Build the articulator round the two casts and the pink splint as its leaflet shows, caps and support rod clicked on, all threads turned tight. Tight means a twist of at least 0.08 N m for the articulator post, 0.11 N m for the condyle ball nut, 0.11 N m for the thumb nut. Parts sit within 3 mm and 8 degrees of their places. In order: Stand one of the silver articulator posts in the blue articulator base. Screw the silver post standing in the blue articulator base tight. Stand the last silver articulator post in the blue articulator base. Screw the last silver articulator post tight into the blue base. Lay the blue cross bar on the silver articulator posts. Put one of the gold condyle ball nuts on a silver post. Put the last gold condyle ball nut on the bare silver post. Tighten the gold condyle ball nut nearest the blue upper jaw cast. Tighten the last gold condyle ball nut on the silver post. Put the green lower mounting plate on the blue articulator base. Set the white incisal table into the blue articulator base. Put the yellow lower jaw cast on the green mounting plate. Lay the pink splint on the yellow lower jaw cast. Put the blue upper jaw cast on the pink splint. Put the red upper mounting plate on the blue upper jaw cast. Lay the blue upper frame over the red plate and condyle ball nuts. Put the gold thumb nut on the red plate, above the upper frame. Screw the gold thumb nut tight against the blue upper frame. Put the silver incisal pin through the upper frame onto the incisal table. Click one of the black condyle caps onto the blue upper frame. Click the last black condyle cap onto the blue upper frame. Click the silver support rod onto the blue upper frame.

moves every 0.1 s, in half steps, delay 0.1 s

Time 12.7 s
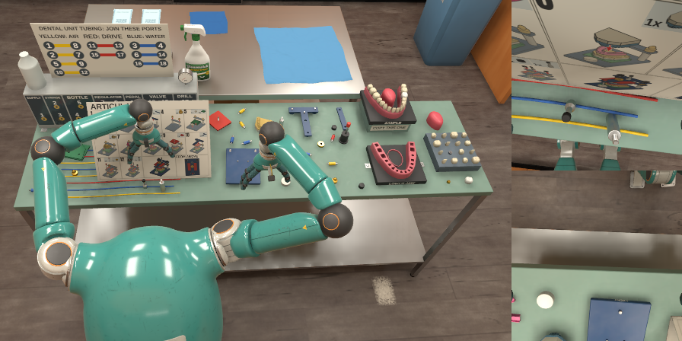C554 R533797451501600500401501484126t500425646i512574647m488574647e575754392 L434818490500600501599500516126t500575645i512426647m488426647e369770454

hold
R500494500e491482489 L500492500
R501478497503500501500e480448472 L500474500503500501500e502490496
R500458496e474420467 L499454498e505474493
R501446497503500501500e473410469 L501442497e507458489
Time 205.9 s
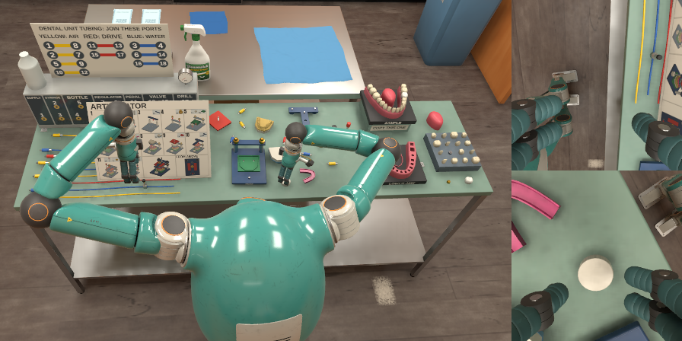C554 R558835487500600500457500410043t500469645i512529646m488529646e631777471 L433773443501600501496500600053t500536645i512466647m488465647e390744388

L500500500
hold
R500504500
R499522503
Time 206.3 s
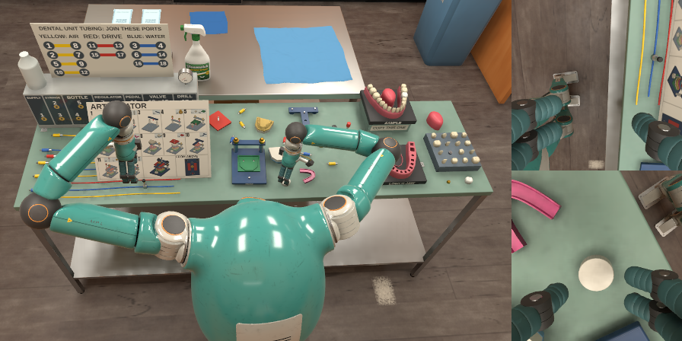C554 R558835487500600500457500410043t500469645i512529646m488529646e631777471 L433773443500600500496500600053t500536645i512466647m488465647e390744388

R499542505
R498550504
R498542501501500502500
R500524500
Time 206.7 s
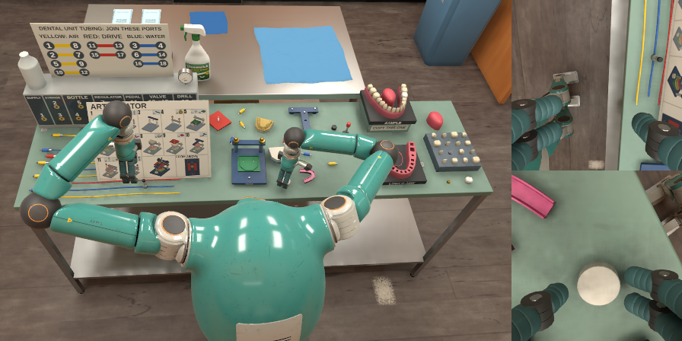C554 R558845488500600500457500410043t500469645i512529646m488529646e630782470 L433773443500600500496500600053t500536645i512466647m488465647e390744388

hold
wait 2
Rt500504500i500496500m500495500
R500502500
Rt500504500
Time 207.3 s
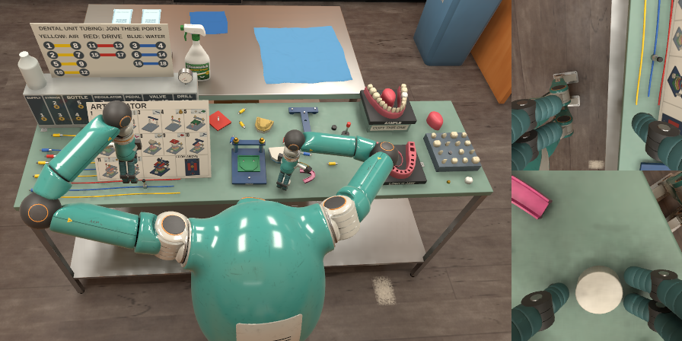C554 R558845488500600500457500410037t500472645i512526646m488525646e631783470 L433773443500600500496500600053t500536645i512466647m488465647e390744388

Rt500504500i500496500m500496500
Rt500504500i500496500m500496500
Rt500504500
Rt500505499i500497500m500497499
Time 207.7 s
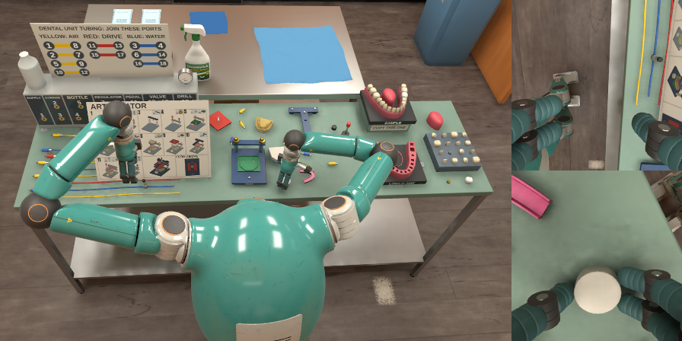C554 R558845488500600500457500410031t500475645i512523646m488522646e631783470 L433773443500600500496500600053t500536645i512466647m488465647e390744388

R501500497t500511497i500493498m500493498
R499488498t500516495i500489497m500489497
R497474499500496500500m500489497
R489466501500480500500t500515495i500487496m500487496
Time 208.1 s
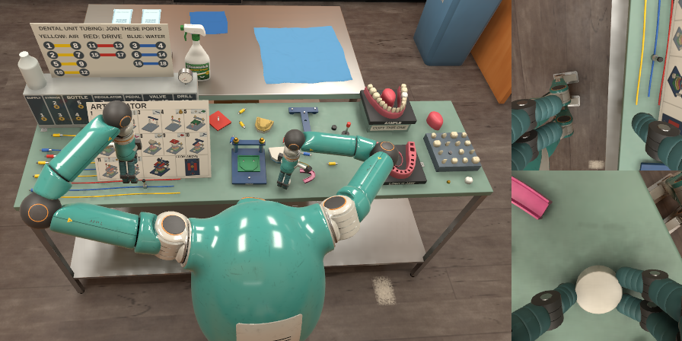C554 R558842488500600500460500408027t500478645i512522646m488521646e630782470 L433773443500600500496500600053t500536645i512466647m488465647e390744388

R479470503500460500500t500514495
R469480502500446500500i500489497m500488497
R463490500500440500500t500513496m500489497
R463494500500438500500t500512496i500490497
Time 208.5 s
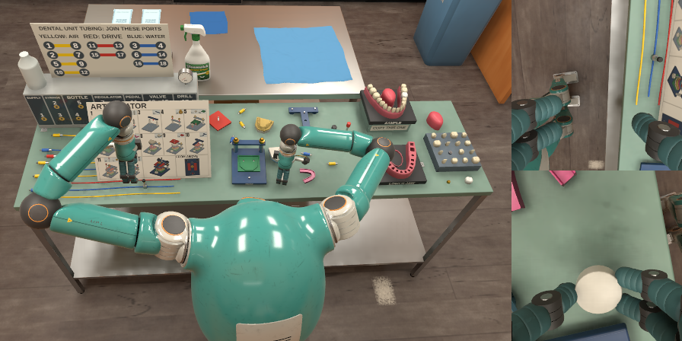C554 R551838488500600500499500400027t500477645i512522646m488521646e625780474 L433773443500600500496500600053t500536645i512466647m488465647e390744388

R464494502500436500500m500490497e467494519
R465494499500436500500t500511496i500491497
R463496500502436499500
R464496502500436500500i500491498
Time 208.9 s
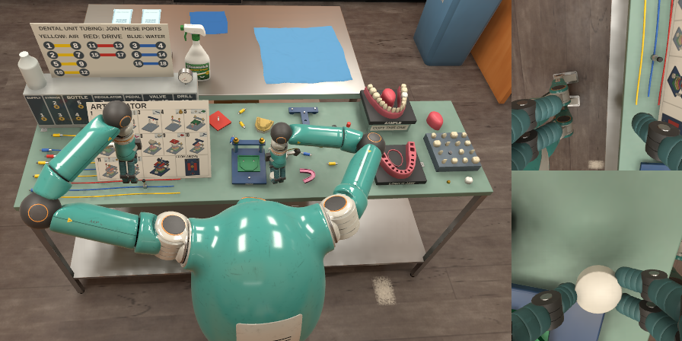C554 R544837488500600500540500408027t500477645i512522646m488521646e618780478 L433773443500600500496500600053t500536645i512466647m488465647e390744388

R464494502500436500500
R465494499501436502500
R465496499501436502500
R464494502500436500500
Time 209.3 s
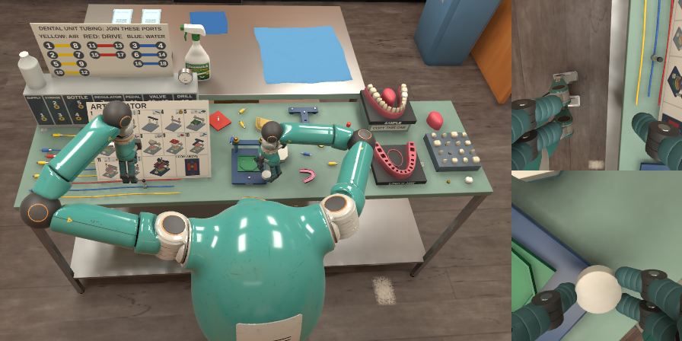C554 R537836488500600500578500437027t500477645i512522646m488521646e611780481 L433773443500600500496500600053t500536645i512466647m488465647e390744388

R464494502500436500500
R464494502500438500500
R468496500501442502500
R481498499501464502500t500510497m500491497
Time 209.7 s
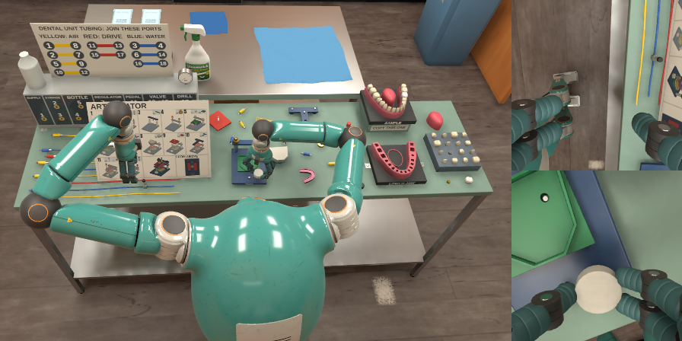C554 R529835489500600500598500482027t500477645i512522646m488521646e603779483 L433773443500600500496500600053t500536645i512466647m488465647e390744388

R493498500
hold
R500500500
R497502499i500492498m500492498
R484506500
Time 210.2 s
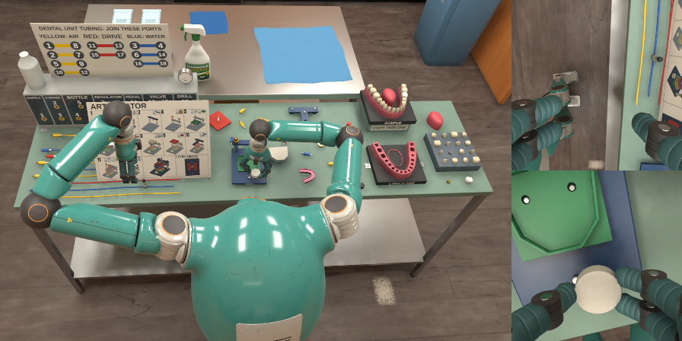C554 R528834489499600500599501484027t500477645i512522646m488521646e603779484 L433773443500600500496500600053t500536645i512466647m488465647e390744388

R469510499
R472516500
R485520497
R495514499
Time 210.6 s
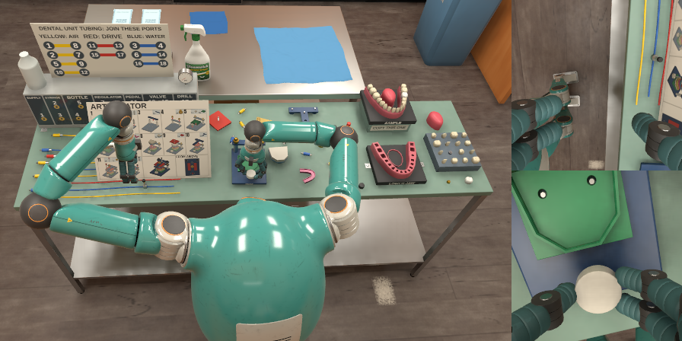C554 R523837489500600500599500483027t500477645i512522646m488521646e598782485 L432773443500600500496500600053t500536645i512466647m488465647e390744388

Rt500509498
Rm500492498
Rt500509497
R500502500t500509497i500493498m500493498
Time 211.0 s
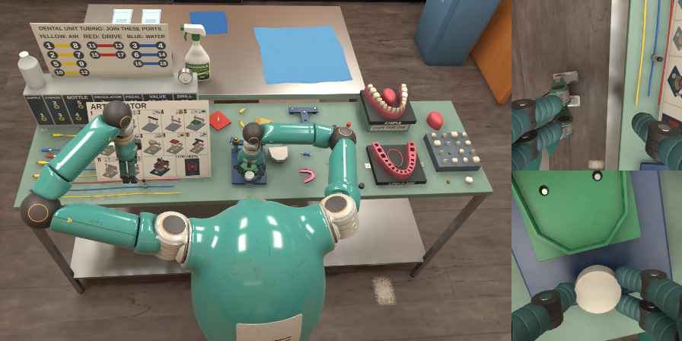C554 R523838489499600500599501483028t500477646i512522646m488521646e597782485 L433773443500600500496500600053t500536645i512466647m488465647e390744388

R500506500t500508497i500494498m500494498
R500512500t500507498
R500514500i500495498m500495499
R500514500t500509497i500494498m500494498
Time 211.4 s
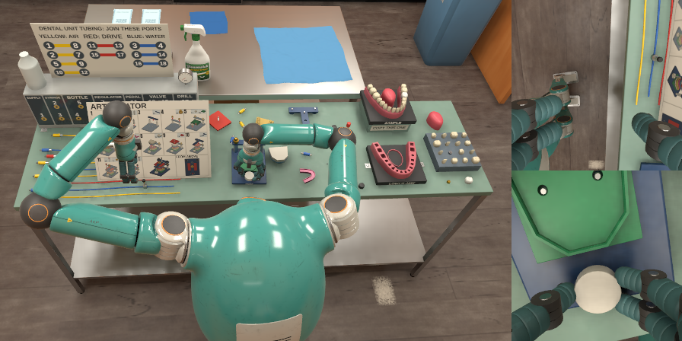C554 R523840489499600500599501483028t500476645i512522646m488521646e597783484 L433773443500600500496500600053t500536645i512466647m488465647e390744388

Ri500493498m500493498
Rt500510497
Rt500511497i500491498m500491498
hold
Rt500509497i500493498m500494498
Rt500503499i500498499m500498499
Rt500499500i500501500m500501500
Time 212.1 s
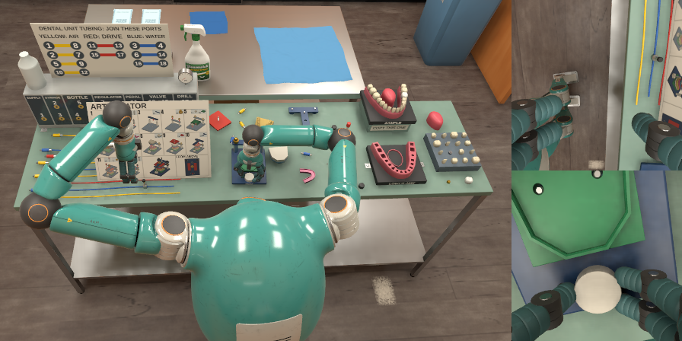C554 R523841489500600500599500483028t500476645i512522646m488521646e597783484 L433773443500600500496500600053t500536645i512466647m488465647e390744388

Rt500498500i500502500m500502500
Rt500497500i500504500m500504500
Rt500496500i500505500m500505500
R501500502t500487500i500514500m500515500
R501488502t500476500i500525500m500526500
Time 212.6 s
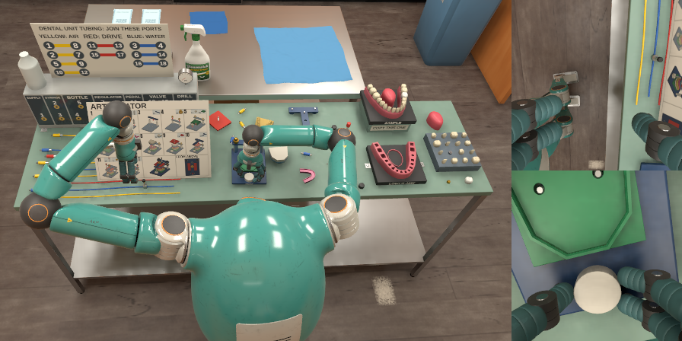C554 R523841489499600500599501483035t500473645i512525646m488525646e597783484 L433773443500600500496500600053t500536645i512466647m488465647e390744388

R502472503t500476499i500530499m500531499
R513450523499502498500t500486500i500516500m500517500
R526436545499504498500t500496500i500504500m500504500
R537430564500504500500m500496500
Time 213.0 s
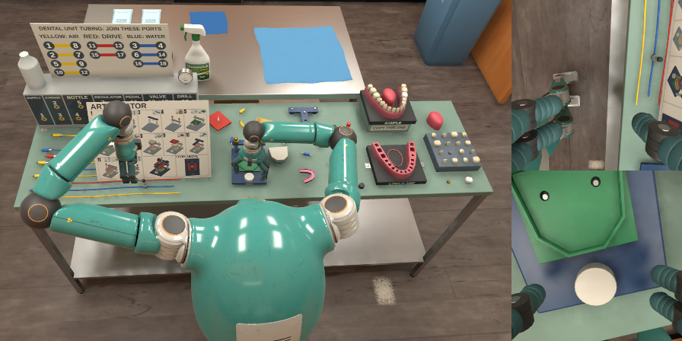C554 R526832494500600500598500482085t500449645i512551646m488552646e599778485 L433773443500600500496500600053t500536645i512466647m488465647e390744388

R542434573500504500500t500502500i500497500
R543436575500506500500t500501500i500498500m500498500
R540438569502506499500
R531452554502504499500
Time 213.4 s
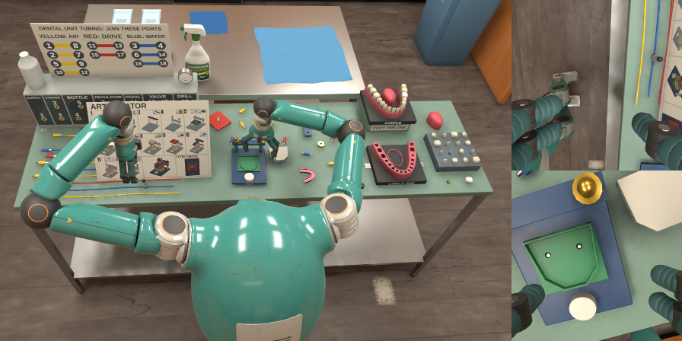C554 R534819507500600500598500478081t500451645i512549646m488548646e604770484 L433773443500600500496500600053t500536645i512466647m488465647e390744388

R522466538
R511482519500502500500
R504494507
hold
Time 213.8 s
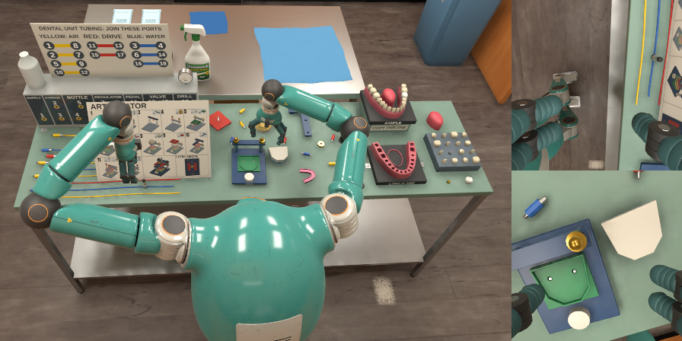C554 R538813514500600500597500477081t500451645i512548646m488548646e605767483 L433773443500600500496500600053t500536645i512466647m488465647e390744388

hold
B501501500
B509504500
R498500501 L498500501 B522511500
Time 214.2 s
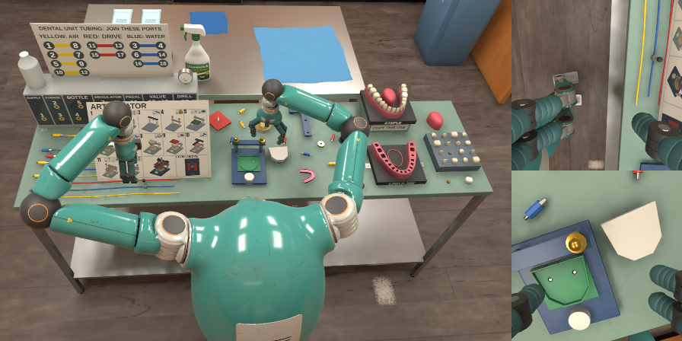C554 R537812515500600501597501477081t500451645i512548646m488548646e604767485 L432772444500600501496499600053t500536645i512466647m488465647e389744389

B535518500
B542521500
B541520500
B532516500
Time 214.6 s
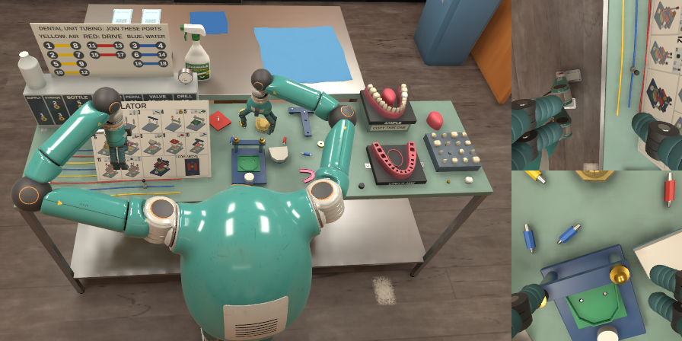C554 R524813532500600500597500477081t500451645i512548646m488548646e593768499 L419773461501600500496500600053t500536645i512466647m488465647e378744404

B517509500
hold
hold
hold
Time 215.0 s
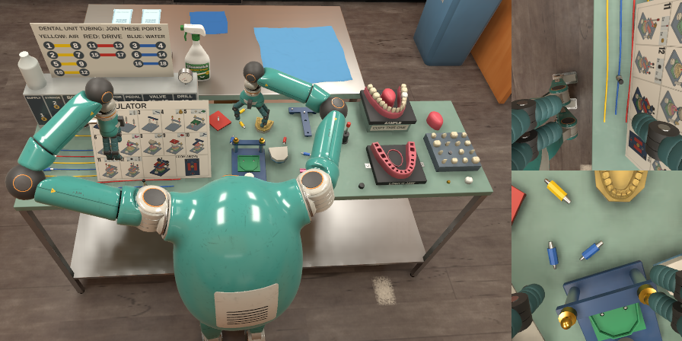C554 R523813534500600500597500477081t500451645i512548646m488548646e590767503 L418773462500600500496500600053t500536645i512466647m488465647e375744408

hold
hold
hold
hold
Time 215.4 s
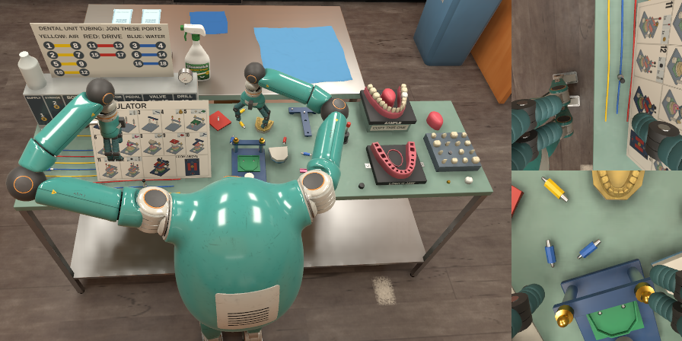C554 R523813534500600500597500477081t500451645i512548646m488548646e590767503 L418773463500600500496500600053t500536645i512466647m488465647e376744408

hold
hold
R502502503
R511514519500502500500
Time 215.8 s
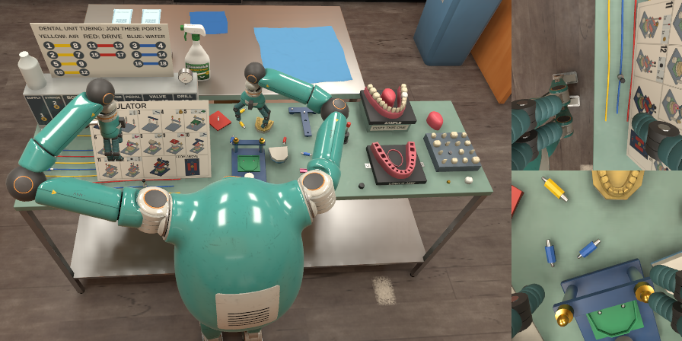C554 R523813534500600500597500477081t500451645i512548646m488548646e590767503 L418773463500600500496500600053t500536645i512466647m488465647e375744408

R522530538
R534544559500504500500
R542552573500506500500
R545558575500506500500
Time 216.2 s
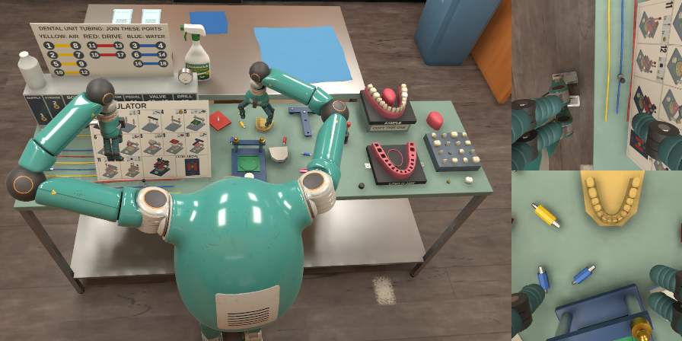C554 R531823547500600499596500473081t500451645i512548646m488548646e591771503 L418773463500600500496500600053t500536645i512466647m488465647e375744408

R541554571502506499500
R534544559
R524530542502504499500
R514516520
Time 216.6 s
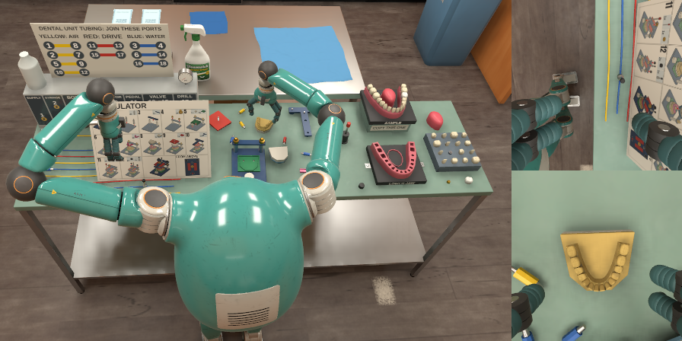C554 R538831558500600500596500470081t500451645i512548646m488548646e588776504 L418773463500600500496500600053t500536645i512466647m488465647e375744408

hold
hold
hold
R497516499
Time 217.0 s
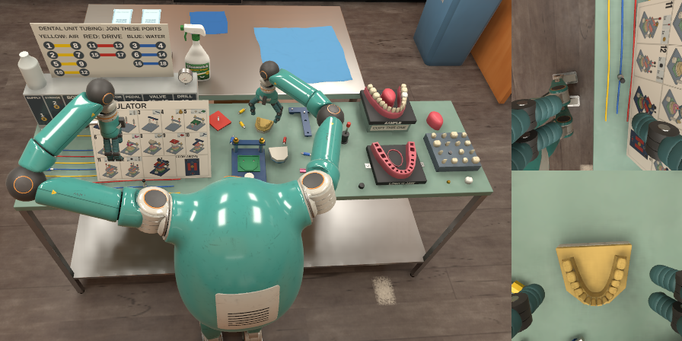C554 R538832559500600500595500470081t500451645i512548646m488548646e588776504 L418773463500600500496500600053t500536645i512466647m488465647e375744408

R496532500
R497540499
R498538501
R500536500
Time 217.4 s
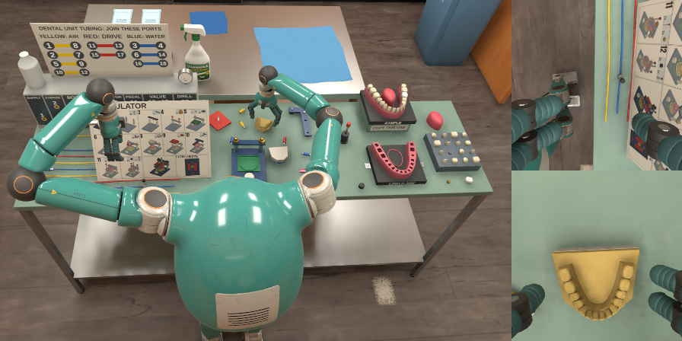C554 R538840559500600500595500470081t500451645i512548646m488548646e588779504 L418773463500600500496500600053t500536645i512466647m488465647e375744408

R500530500
R500518500
hold
hold
